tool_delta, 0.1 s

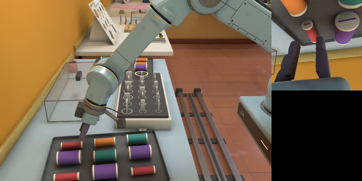R -158 452 651, -39 92 -5, 12 0 -99, 29. Base. Camera 514, 0 43 90, 100 0 0

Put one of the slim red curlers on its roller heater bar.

R501499507500498500500
